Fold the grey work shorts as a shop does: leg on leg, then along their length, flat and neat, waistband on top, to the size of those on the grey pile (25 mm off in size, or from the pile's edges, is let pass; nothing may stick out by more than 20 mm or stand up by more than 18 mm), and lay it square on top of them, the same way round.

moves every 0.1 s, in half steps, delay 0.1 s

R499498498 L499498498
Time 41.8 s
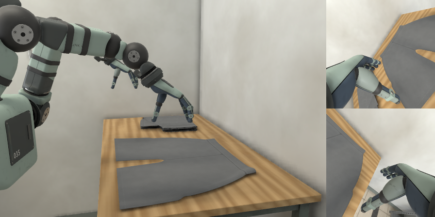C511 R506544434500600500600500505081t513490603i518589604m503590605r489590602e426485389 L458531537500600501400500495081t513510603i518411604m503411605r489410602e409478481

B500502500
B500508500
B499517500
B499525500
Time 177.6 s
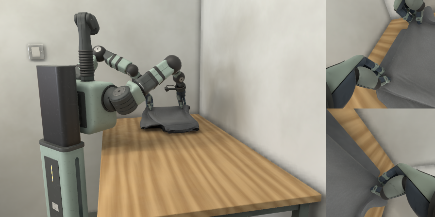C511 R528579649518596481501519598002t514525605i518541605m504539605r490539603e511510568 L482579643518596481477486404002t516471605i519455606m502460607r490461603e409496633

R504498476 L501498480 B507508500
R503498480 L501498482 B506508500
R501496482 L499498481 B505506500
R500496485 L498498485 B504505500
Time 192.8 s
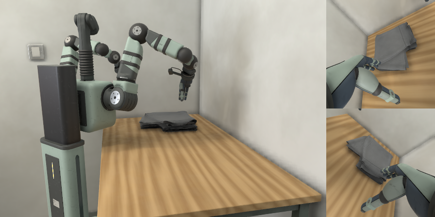C511 R523553574487599489501511599081t513489603i518589604m503589605r490590602e474476552 L453548619497596473428479434081t512510603i518411604m503410605r489410602e373482637

R473516524502498494500
R470516527502498494500
R467520531502496494500
R465524530502496492500
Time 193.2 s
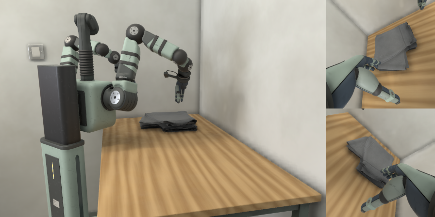C511 R518557579491599490500510599081t513489603i518589604m503589605r490590602e470476557 L453548619497596473428479434081t512510603i518411604m503410605r489410602e373482637

R465524530502496492500
R467526532502496492500
R467528531503496490500
R469530529503496490500
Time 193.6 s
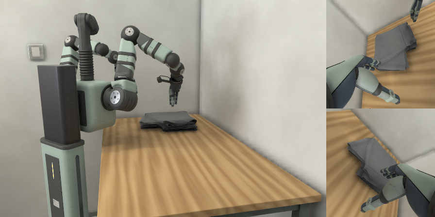C511 R511562587497600491497509600081t513489603i518589604m503589605r490590602e463477564 L453548619497596473428479434081t512510603i518411604m503410605r489410602e373482637

R472532528503496490500
R475534524502496492500
R478534521e495510519
R482536520501498498500e503506511
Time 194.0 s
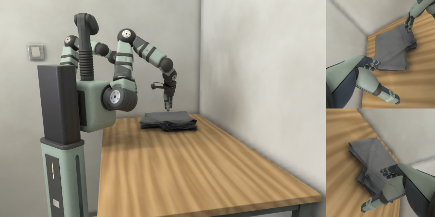C511 R505570593505600492495508600081t513489603i518589604m503589605r490590602e459480571 L453548619497596473428479434081t512510603i518411604m503410605r489410602e373482637

R485534519e507508514
R485534517e509510519
R488532513e516506510
R492528508e520502501
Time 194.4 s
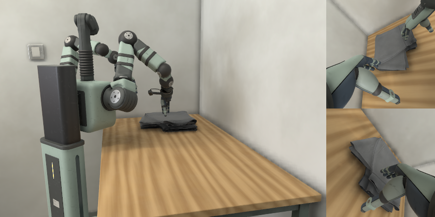C511 R502578597505600492494508600081t513489603i518589604m503589605r490590602e460482574 L453548619497596473428479434081t512510603i518411604m503410605r489410602e373482637

R495524503e518502501
R498520499
R499516496
R499512496
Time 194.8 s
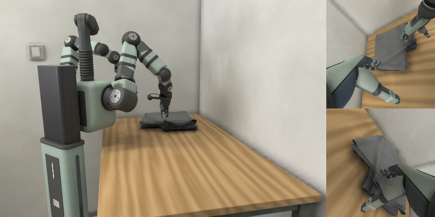C511 R501583599505600493494508600081t513489603i518589604m503589605r490590602e464483574 L453548619497596473428479434081t512510603i518411604m503410605r489410602e373482637

R500508494
R500508492
R501506490
R502504486
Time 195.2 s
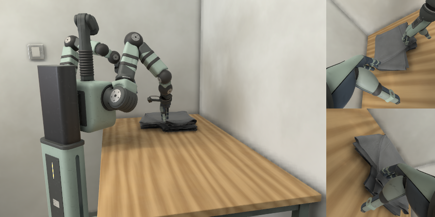C511 R501586598505600493494508600081t513489603i518589604m503589605r490590602e466483575 L453548619497596473428479434081t512510603i518411604m503410605r489410602e373482637

R502504484
R502504484
R502504484
R502504484
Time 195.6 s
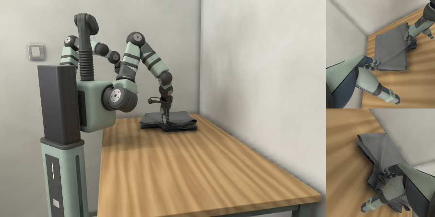C511 R502587595505600493494508600081t513489603i518589604m503589605r490590602e469483574 L453548619497596473428479434081t512510603i518411604m503410605r489410602e373482637

R504504486e505512520
R503502490e499520535
Re500514525
R499500498
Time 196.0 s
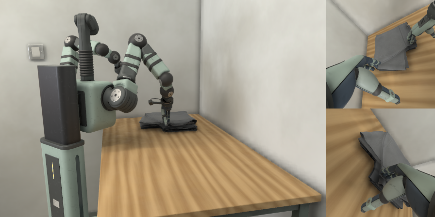C511 R503588592505600493494508600081t513489603i518589604m503590605r490590602e470485577 L453548619497596473428479434081t512510603i518411604m503410605r489410602e373482637

hold
hold
hold
hold
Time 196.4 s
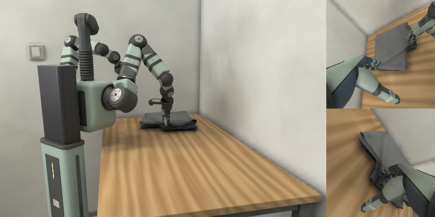C511 R503588592505600493494508600081t513489603i518589604m503590605r490590602e471486577 L453548619497596473428479434081t512510603i518411604m503410605r489410602e373482637

hold
R501502498e498514522
R501504496e496534547
Re496534545
hold
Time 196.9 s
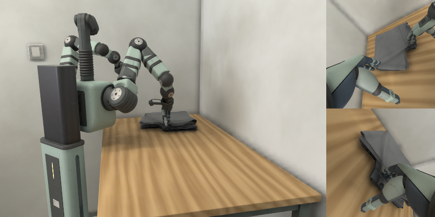C511 R503589592505600492494508600081t513489603i518589604m503590605r490590602e470489582 L453548619497596473428479434081t512510603i518411604m503410605r489410602e373482637

R499500498
hold
hold
hold
